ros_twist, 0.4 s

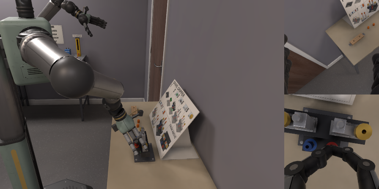R 404 -383 98, 43 -13 -89, -16 -98 7, 0, tips 0 -6 143, 23 92 137, 0 4 144, -23 93 137. L 446 311 527, 61 -56 -56, -79 -48 -38, 126, tips 0 76 145, 23 -74 147, 0 -74 147, -23 -74 147. Camera 77 -1025 657, 44 80 -41, 88 -47 3

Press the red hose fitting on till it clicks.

right_twist: {linear: {x: 0.006, y: -0.003, z: 0.043}, angular: {x: -0.01, y: 0.00, z: 0.00}}
right_gripper: {position: 0.009}
right_thumb: {thumb_x: 0.000, thumb_y: -0.111, thumb_z: 0.061}
right_index: {index_x: 0.000, index_y: 0.027, index_z: -0.019}
right_middle: {middle_x: 0.000, middle_y: 0.143, middle_z: 0.104}
right_ring: {ring_x: 0.000, ring_y: 0.027, ring_z: -0.021}
left_twist: {linear: {x: 0.006, y: -0.003, z: -0.001}, angular: {x: 0.00, y: 0.00, z: 0.00}}
left_gripper: {position: 0.126}
left_thumb: {thumb_x: 0.000, thumb_y: 0.000, thumb_z: 0.000}
left_index: {index_x: 0.000, index_y: 0.000, index_z: 0.000}
left_middle: {middle_x: 0.000, middle_y: 0.000, middle_z: 0.000}
left_ring: {ring_x: 0.000, ring_y: 0.000, ring_z: 0.000}
